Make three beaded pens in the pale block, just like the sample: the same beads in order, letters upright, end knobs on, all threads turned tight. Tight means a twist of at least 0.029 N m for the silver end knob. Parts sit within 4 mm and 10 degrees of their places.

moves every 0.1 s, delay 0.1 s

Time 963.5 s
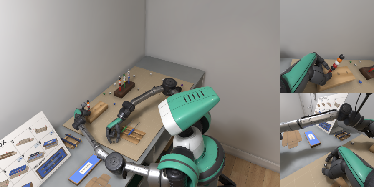C536 R462766499509581442401500485011t515529625i515566625m507544574r490540566l479539560e548727585 L415752550544552573585500448006t515468624i516438625m507456573r490460563l479460557e471742440

Lr500500502l500500502
Lt500498500r500500502
Rt499499500
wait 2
L501499501
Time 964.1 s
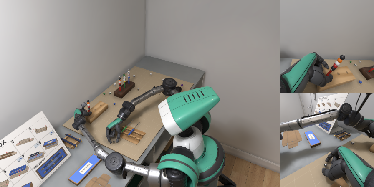C536 R462767499509581442401500485012t515528624i515566625m507544574r490540566l479539560e548727585 L415752550544552573585500448011t515472625i515435626m507456574r490460566l478460559e471742440

L503499503
hold
hold
hold
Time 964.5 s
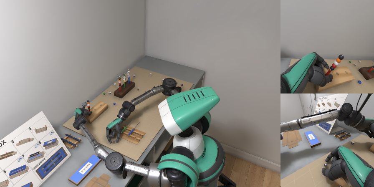C536 R462767499509581442401500485012t515528624i515566625m507544574r490540566l479539560e548727585 L416752551544552573585500448011t515472625i515435626m507456574r490460566l478460559e471742440

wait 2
L500500500499500501500t500495500i501506500
L501500500
L501499501500500500500t500495500i501507500
Lt500495500i501507500
Lt500495500i501506500
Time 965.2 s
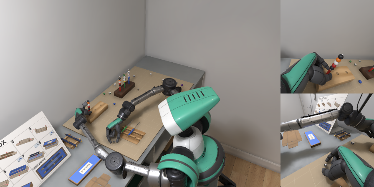C536 R462767499509581442401500485012t515528624i515566625m507544574r490540566l479539560e548727585 L416752551544553573586500448004t515467625i516441626m507456574r490460566l478460559e471742440

Lt500495500i501507500
Lt501494498i501507497
Lt501485494i502517493m500500498r500500497l501500498
L500500499t502476489i504524487m500500497
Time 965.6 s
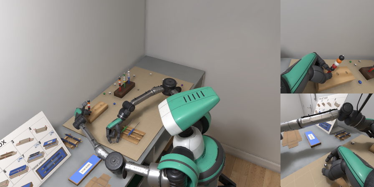C536 R462767499509581442401500485012t515528624i515566625m507544574r490540566l479539560e548727585 L416752551544553573586500448000t515465625i516444627m507456574r490460566l478460559e471742440

L499500498t503474489i505524488m500500497l501500497
L498500497t504473489i505525488m500500497r500500497
L498500497m500500497l500500498
Lm500500497r500500497l500500498
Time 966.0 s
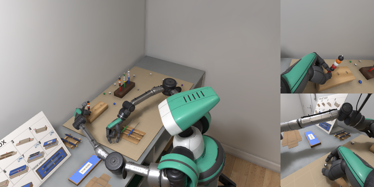C536 R462767499509581442401500485012t515528624i515566625m507544574r490540566l479539560e548727585 L415752550544553573585500448000t515464624i516446625m507456570r490460563l479460556e471742440

Lt503478491i504522490m500500497r500500497l500500498
Lt502485495i503515494m500500497l500499498
Lt501488496i502512495m500500497r500499497l500499498
Rt499502500i500497500 Lm500500497l500499498
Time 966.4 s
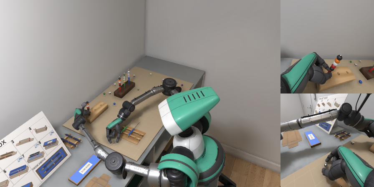C536 R462767499509581442401500485012t515528624i515566625m507544574r490540566l479539560e548727585 L415752550544553573585500448000t515464624i517445626m507456567r491460559l479460554e471742440

R500501500t500504500i500495500 Lt501488496m500500497l500499498
R500501501499499500500 L500500500m500499498r499499499
R499502501t500505500i500495500
R499501500500500500500t499505500i500495500
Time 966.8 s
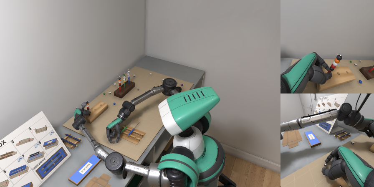C536 R462767499509581442401500485008t516529625i515562625m507544574r490540566l479539560e548728585 L415752550544553573586500448000t515464624i516445626m507456563r490459557l478459551e471742440

R499501499t498506499i500495500 Li502513496r500499499
R499500499t499507499i501494500
R499493500t499508499i501494500e500493499
R498484502t499502499i501497499
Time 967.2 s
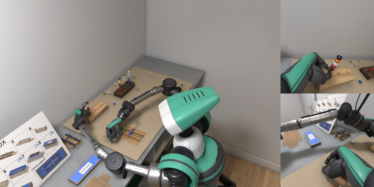C536 R461767500510581441401500484003t516532625i516557626m507544574r490540566l479539560e548728585 L415752550544553573586500448000t515464624i516445626m507455563r490458556l478459551e471742440

R494477508500503501500t500505498i501493497m500500499r500500499l500500499 Lt502486496i503514495r500499499
R489474516500505500500t501508497i502490496m500500497r500500497l500500497 Lt501488496i502513495
R483471523500507500500t501507498i501495498
R479470528500508500500m500500497r500500497 Lt501487496
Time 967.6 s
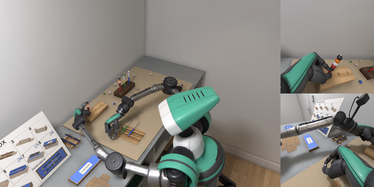C536 R459758503507581441401500488002t516533624i516555625m507544573r490540565l479539559e549724585 L415752550544553573586500448000t515464625i517445626m507455563r490457556l478459551e471742440

R478469531500509500500m500500497r500500497l501501498 Li502512496
R477469532501509500500t500505499m500500497e497488496
R477469531501509500500e496488495
R477470531500509500500t501505499m500500498r499501498l500501498e494489494
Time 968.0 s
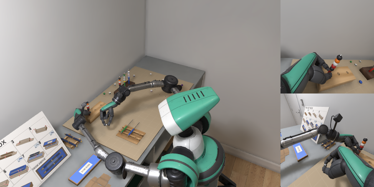C536 R449745516500581441400500501002t516533624i517556626m507544569r491540561l479540556e548720583 L415752550544553573586500448000t515464625i516445626m507455563r490457556l478459551e471742440

R477469531500509501500t501506498i500494498e493488493 Lt502485495i503515494
R477471533500509500500i500495498e491490492 L500500500t501487496i502512495
R475474534500509500500t501507498i501494498m500500499e488492490
R474478535500510500500t501508498i501492497m500500498r500501499l500500499e488492489
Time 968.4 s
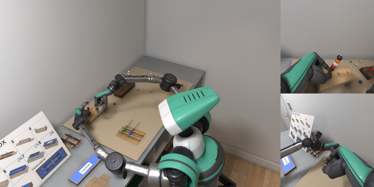C536 R438732530492581441401501514002t516533624i516556625m507544567r490541559l479541554e545716580 L415752550544553573586500448000t516465625i517445626m507455563r490457556l478459551e471742440

R473483535501510501500t501509498i501491497r500501498e486493488
R474488535501509501500t501510498i501490497m500500497l500501498e484496487
R477494531500508500500t501511497i502489496m500501498r500501498e485498487
R480499527500507500500i502488496m500501498r500501498e486500488
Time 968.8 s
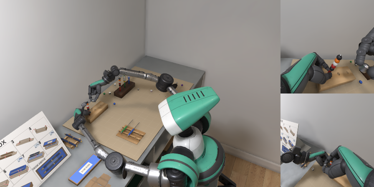C536 R426724546484581443404500528001t516534624i516556625m507544565r490542558l478541553e538713575 L415752550544553573586500448000t515464625i516445626m507455563r490457556l478459551e471742440

R484500521501505501500l500500499e488500490
R489501515501504500500t501511496m500500499
R494500507 Lt501486495i502513495
R498500502t501508498i501492497 Lt501487496i502512496
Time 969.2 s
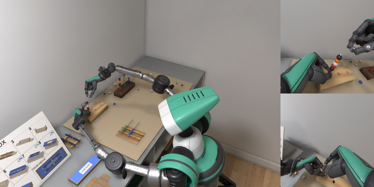C536 R419724556480581445406501535001t516534624i516555626m507545563r490543556l478542551e533713570 L415752550544553573586500448000t515465625i516445626m507455563r490457556l478459551e471742440

R500500500500501501500t501505499i501495498m500500501r500500501l501500501
Rm500499502
Rm500499503r500499502l501499502
Rr500499502
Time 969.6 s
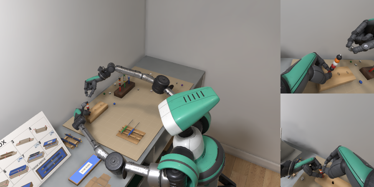C536 R419724556479581445407500536002t517533625i516556625m507545564r490543557l478542552e533713570 L415752550544553573586500448000t515464625i516445626m507455563r490457556l478459551e471742440

hold
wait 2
L501500501
hold
L501500502
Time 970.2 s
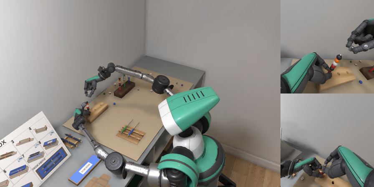C536 R419724556478581445407500536002t517533625i516556625m507544566r490542559l479541553e533713570 L415752550544553573586500448000t515464625i516445626m507455563r490457556l478459551e471742440

hold
Lt501486495i502514495
Lt501487496i502513495
hold
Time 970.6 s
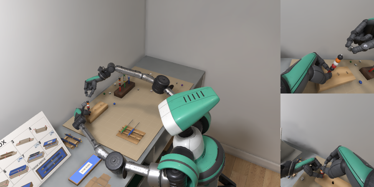C536 R419724556478581445407500536002t517533625i516556625m507544566r490542559l479541553e533713570 L415752550544553573585500448000t515464624i516445626m507455563r490457556l478459551e471742440

hold
R498503494
R495507489
R495509491
